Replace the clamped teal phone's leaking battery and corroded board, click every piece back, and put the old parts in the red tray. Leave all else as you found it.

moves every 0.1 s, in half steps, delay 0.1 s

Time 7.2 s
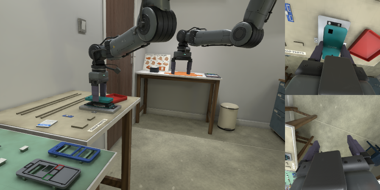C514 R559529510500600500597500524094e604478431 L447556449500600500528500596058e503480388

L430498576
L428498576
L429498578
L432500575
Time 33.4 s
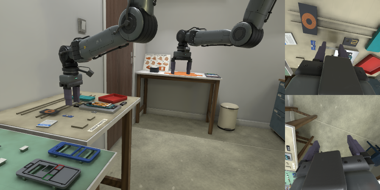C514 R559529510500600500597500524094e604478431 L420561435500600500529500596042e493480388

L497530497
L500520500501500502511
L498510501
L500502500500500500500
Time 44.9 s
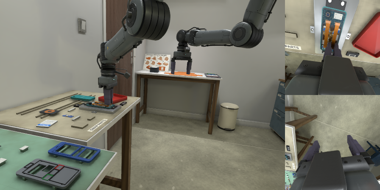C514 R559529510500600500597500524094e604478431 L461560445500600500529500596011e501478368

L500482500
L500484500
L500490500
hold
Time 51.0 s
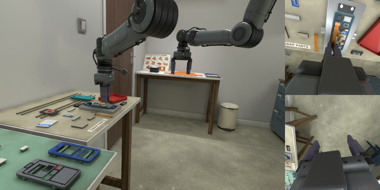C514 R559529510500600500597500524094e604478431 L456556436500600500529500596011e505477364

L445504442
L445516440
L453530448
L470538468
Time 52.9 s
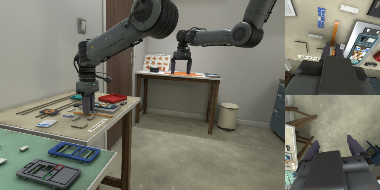C514 R559529509500600500597500524094e604478431 L444561423500600500529500596026e506477366

L533474580
L534492584
L528502567
L519504546
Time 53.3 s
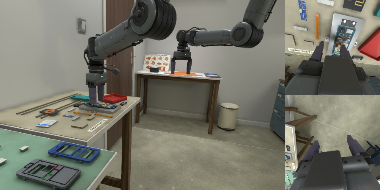C514 R559529510500600500597500524094e604478431 L451556440500600500529500596056e502479370

L511504522
hold
hold
hold
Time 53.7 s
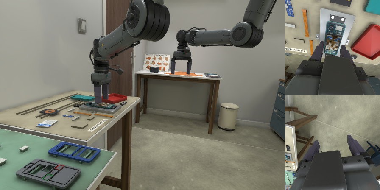C514 R559529510500600500597500524094e604478431 L453557444500600500529500596056e501479371

L498508501
L498516501
L500518500
L500518500
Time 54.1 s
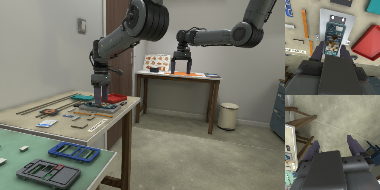C514 R559529510500600500597500524094e604478431 L453559444500600500529500596056e499479371

L500514500e486500496
L501510502
hold
hold
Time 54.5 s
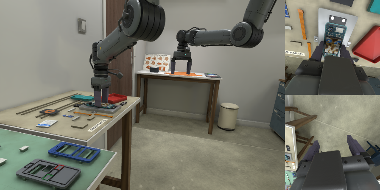C514 R559529510500600500597500524094e604478431 L453562444500600500529500596056e497479371

L500500500500500500460
L499500498500500500460
L499500498500500500460
L500500500
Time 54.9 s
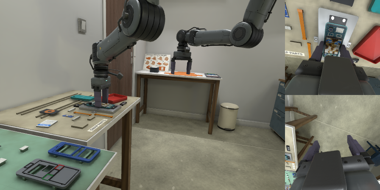C514 R559529510500600500597500524094e604478431 L453562444500600500529500596056e497479371

hold
L500500500500500500460
L500498500500500500490
L500496500500500500490
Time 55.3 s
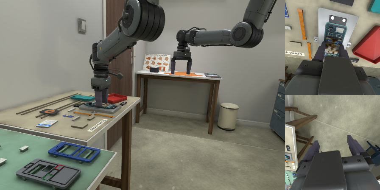C514 R559529510500600500597500524094e604478431 L453562444500600500529500596045e497479371

L500492500500500500490
L500486500
L500480500
L500480500
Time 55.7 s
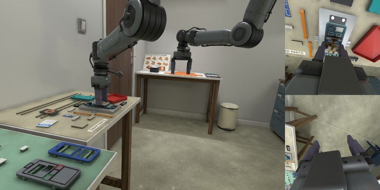C514 R559529510500600500597500524094e604478431 L453559444500600500529500596045e499479371

L500484500
L500490500
hold
hold
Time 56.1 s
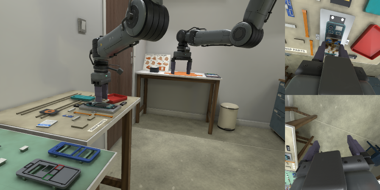C514 R559529510500600500597500524094e604478431 L453556444500600500529500596045e500479371

hold
L503498516501504502500
L509496533501508502500
L516496554500512500500
L521498571499518498500
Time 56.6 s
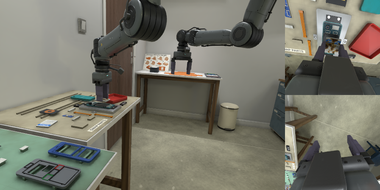C514 R559529509500600500597500524094e604478431 L454556449499600500532500595045e497479374

L523500583500520500500
L524500585500520500500
L522500581500520500500
L520504573502520499500
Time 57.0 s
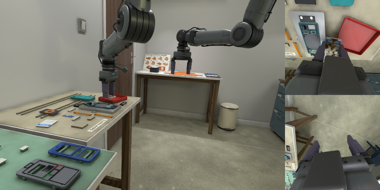C514 R559529510500600500597500524094e604478431 L459556467500600500547501588045e490480387

L513512553502514499500
L509518527500510500500
L505512509
L501504504
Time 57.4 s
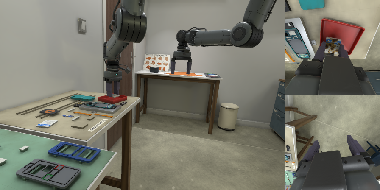C514 R559529510500600500597500524094e604478431 L462559476500600500555500583045e487479394

hold
hold
L498508501
L496520501
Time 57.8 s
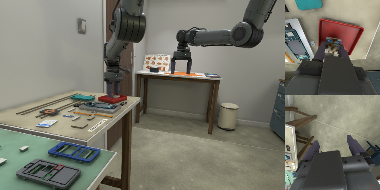C514 R559529510500600500597500524094e604478431 L462559477500600500555500583045e486479394

L496522501
L498520501
L500516500
L500510500500500500510
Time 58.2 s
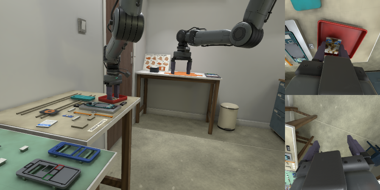C514 R559529510500600500597500524094e604478431 L461564477500600500555500583045e485479396

L500504500500500500508
L501502502
hold
hold
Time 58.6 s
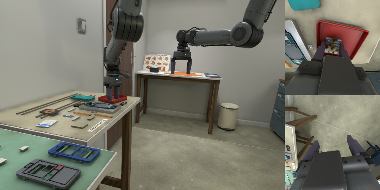C514 R559529510500600500597500524094e604478431 L461565477500600500555500583055e485479396

hold
hold
hold
L499484498
L501466496500500500467
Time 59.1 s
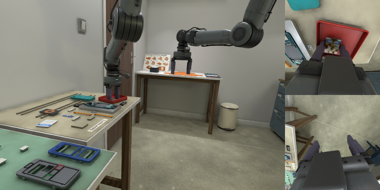C514 R559529510500600500597500524094e604478431 L461565477500600500555500583053e485479396

L501460485500494500500
L501464470500490500500
L501478445500486500500
L500490422500482500500
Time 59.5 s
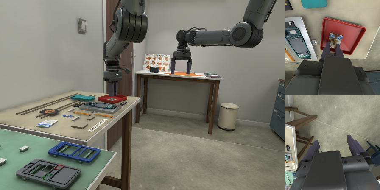C514 R559529510500600500597500524094e604478431 L461557472500600501551500586020e490480387

L498498410500480500500
L500502411500480500500
L500502416500480500500
L500500422500482500500
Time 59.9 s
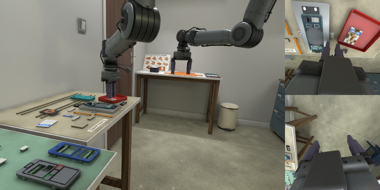C514 R559529510500600500597500524094e604478431 L461556453500600501537500593020e499479371

L500502441498486501500
L500504462498492501500
L500502481500496500500
L500502494
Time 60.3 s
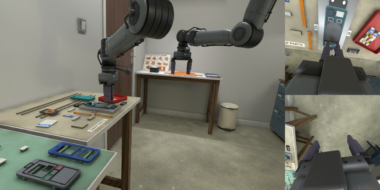C514 R559529510500600500597500524094e604478431 L462556442499600500529500596020e503477365

hold
hold
L500508500
L500516500
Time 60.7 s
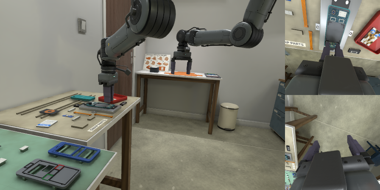C514 R559529510500600500597500524094e604478431 L462557441500600500528500596020e502477365

L500520500e486502502
L500518500e486502502
L500514500e492500502
L500510500e497500503
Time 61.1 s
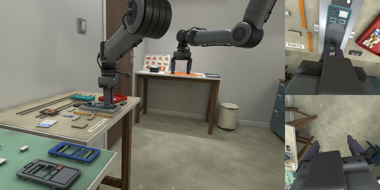C514 R559529510500600500597500524094e604478431 L461561441500600500529500596020e500478365

Le498500501
hold
L500500500
L500500500500500500480
L500500500
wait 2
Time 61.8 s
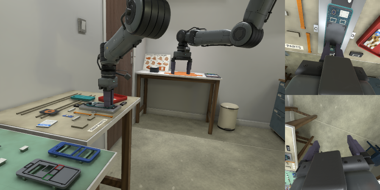C514 R559529510500600500597500524094e604478431 L461562441500600500529500596020e500478365

hold
hold
hold
L500496500
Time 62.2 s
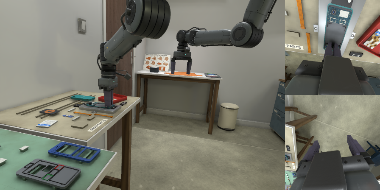C514 R559529510500600500597500524094e604478431 L461562441500600500529500596009e500478365

L500492500
L500486500
L502482499
L502480499
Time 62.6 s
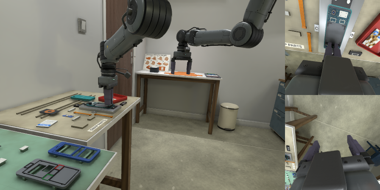C514 R559529510500600500597500524094e604478431 L462559441499600500529500596009e501477365

L500484500
L500490500
hold
hold
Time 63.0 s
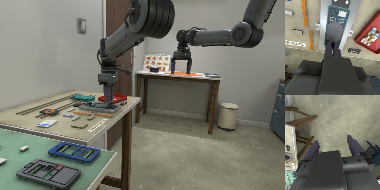C514 R559529510500600500597500524094e604478431 L462556441500600500529500596009e502477365

hold
L499498521500504500500
L496496546500508500500
L494496571500510500500
L496498590500514500500
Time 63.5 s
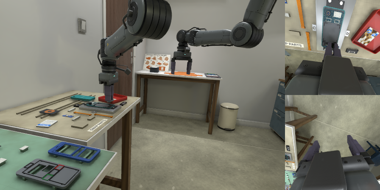C514 R559529510500600500597500524094e604478431 L461556448500600500532500595009e498479371

L495500599500516500500
L494500603500516500500
L492498604500516500500
L494498603502518499500
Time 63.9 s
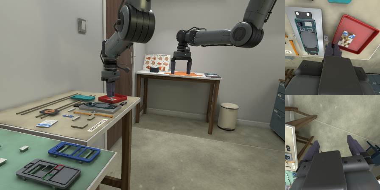C514 R559529510500600500597500524094e604478431 L460556470500600500543501590009e489480391

L495500601502516499500
L495502592500514500500
L497512566500512500500
L498520539500508500500
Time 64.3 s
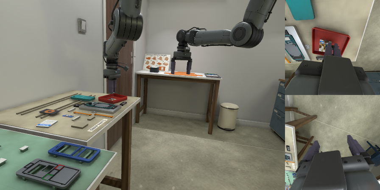C514 R559529510500600500597500524094e604478431 L458557491500600500554500584009e482475410

L498514513502504499500
L499504503
hold
hold
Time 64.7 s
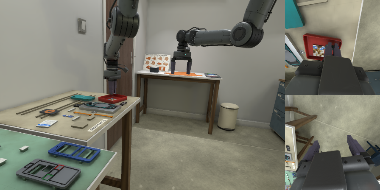C514 R559529509500600500597500524094e604478431 L458559494500600500556500583009e481474412

L504508501
L506518498
L506522498
L502522499
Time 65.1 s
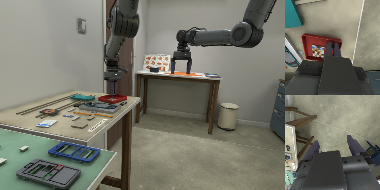C514 R559529510500600500597500524094e604478431 L458562494500600500556500583009e481474413

L500516500
L500510500500500500510
L500506500500500500508
hold
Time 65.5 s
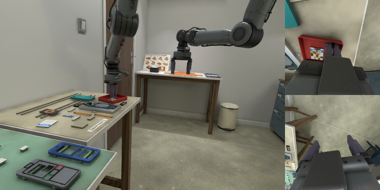C514 R559529510500600500597500524094e604478431 L459565494500600500556500583009e481473414

hold
hold
L500502500
hold
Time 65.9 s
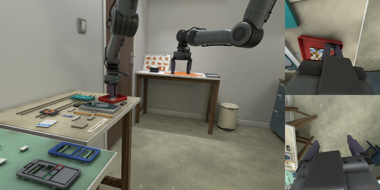C514 R559529510500600500597500524094e604478431 L458565494500600500556500583017e481473415

hold
L500480500
L499462496500502500503
L491458480498512501500
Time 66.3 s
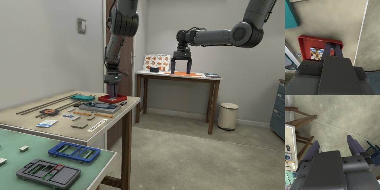C514 R559529510500600500597500524094e604478431 L458562494500600501556499583017e481474412

L483464461498522501500e494514456
L471480436500532500500e491514440
L461494418500538500500
L457500409500542500500
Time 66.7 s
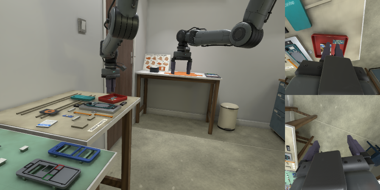C514 R559529510500600500597500524094e604478431 L454556484500600501571500570020e480477400

L457500409500542500500
L457502409497542499500
L457502409497540499500
L458500411500540500500
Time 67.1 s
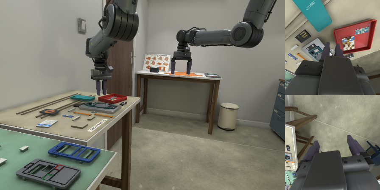C514 R559529510500600500597500524094e604478431 L445556463500600500590500544020e480478386

L458500411500540500500
L457502409500542500500
L458502411500542500500
L458500411498540501500
